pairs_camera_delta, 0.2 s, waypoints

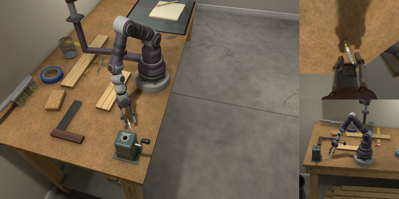R -86 89 852, 17 88 44, 93 -29 22, 30. Camera 1646, -2 -64 -77

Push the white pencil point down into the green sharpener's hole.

position x=+0 y=+12 z=+14 rotation rx=+0.0 ry=-0.1 rz=+0.1 grip=-5
